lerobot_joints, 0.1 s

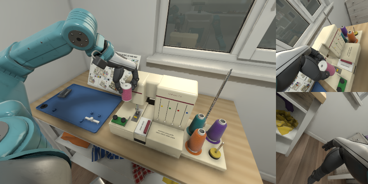R joints -23 38 1 114 20 -43 20, 341 -361 678, 0 0 -100, 100 0 0, 96, tips 15 -12 123, 21 106 124, 4 106 125. L joints 98 90 -58 137 91 -83 39, 377 328 1095, -2 1 -100, -99 16 2, 29, tips 15 -24 124, 24 -68 125, 6 -68 125. Torso joints 271. Base. Head 43 37. Camera 146 59 1340, 59 54 -60, 68 -74 0
{"right_j1.pos": -23.3, "right_j2.pos": 37.8, "right_j3.pos": 1.1, "right_j4.pos": 114.3, "right_j5.pos": 20.2, "right_j6.pos": -42.9, "right_j7.pos": 20.5, "right_grip.pos": 100, "right_thumb_x.pos": 15.0, "right_thumb_y.pos": -12.0, "right_thumb_z.pos": 123.1, "right_index_x.pos": 21.2, "right_index_y.pos": 105.6, "right_index_z.pos": 124.2, "right_middle_x.pos": 4.0, "right_middle_y.pos": 106.3, "right_middle_z.pos": 125.3, "left_j1.pos": 97.8, "left_j2.pos": 90.3, "left_j3.pos": -57.8, "left_j4.pos": 137.2, "left_j5.pos": 90.5, "left_j6.pos": -83.0, "left_j7.pos": 39.0, "left_grip.pos": 31, "left_thumb_x.pos": 14.6, "left_thumb_y.pos": -23.7, "left_thumb_z.pos": 124.1, "left_index_x.pos": 23.9, "left_index_y.pos": -68.1, "left_index_z.pos": 125.4, "left_middle_x.pos": 5.8, "left_middle_y.pos": -68.2, "left_middle_z.pos": 125.3, "t1.pos": 271.2, "forward.pos": 0.0, "left.pos": 0.0, "turn_left.pos": 0.0, "pan.pos": 42.6, "tilt.pos": 36.9}

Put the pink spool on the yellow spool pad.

{"right_j1.pos": -23.2, "right_j2.pos": 37.8, "right_j3.pos": 1.1, "right_j4.pos": 114.1, "right_j5.pos": 20.2, "right_j6.pos": -42.7, "right_j7.pos": 20.4, "right_grip.pos": 100, "right_thumb_x.pos": 15.0, "right_thumb_y.pos": -12.0, "right_thumb_z.pos": 123.1, "right_index_x.pos": 21.2, "right_index_y.pos": 105.6, "right_index_z.pos": 124.3, "right_middle_x.pos": 4.0, "right_middle_y.pos": 106.3, "right_middle_z.pos": 125.3, "left_j1.pos": 97.2, "left_j2.pos": 79.4, "left_j3.pos": -58.6, "left_j4.pos": 137.9, "left_j5.pos": 86.4, "left_j6.pos": -83.9, "left_j7.pos": 44.3, "left_grip.pos": 15, "left_thumb_x.pos": 16.0, "left_thumb_y.pos": -39.4, "left_thumb_z.pos": 120.3, "left_index_x.pos": 22.7, "left_index_y.pos": -59.4, "left_index_z.pos": 123.3, "left_middle_x.pos": 6.4, "left_middle_y.pos": -60.8, "left_middle_z.pos": 122.1, "t1.pos": 271.9, "forward.pos": 0.0, "left.pos": 0.0, "turn_left.pos": 0.0, "pan.pos": 42.6, "tilt.pos": 36.9}
